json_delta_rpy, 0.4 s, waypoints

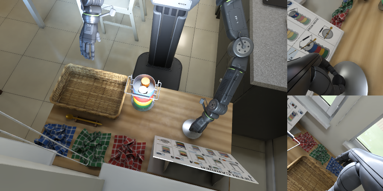R 500 -271 397, 0 0 -100, 100 0 0, 81, tips 13 -10 103, 18 89 104, 3 90 105, -11 90 102, -24 88 86. L 625 265 31, 0 0 -100, -82 57 0, 12, tips 13 -21 104, 13 -55 105, 6 -38 53, -8 -34 48, -18 -34 44. Base. Camera 976 18 1069, -42 -5 -91, -22 97 4

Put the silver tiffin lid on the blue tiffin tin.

{"right": {"position": {"x": -0.3, "y": 0.0, "z": 0.1}}, "left": {"position": {"x": -1.9, "y": -3.4, "z": 33.7}, "rotation": {"roll": -0.1, "pitch": 0.0, "yaw": 0.0}, "grip": 0.00, "thumb": {"thumb_x": 1.9, "thumb_y": -22.4, "thumb_z": -7.8}, "index": {"index_x": 4.0, "index_y": 22.6, "index_z": -9.1}, "middle": {"middle_x": 0.0, "middle_y": 0.1, "middle_z": 0.0}, "ring": {"ring_x": -0.1, "ring_y": -0.5, "ring_z": -0.8}, "little": {"little_x": 0.4, "little_y": 0.0, "little_z": 0.0}}, "base": {"forward": 0.1, "left": 0.1, "turn_left": 0.0}}
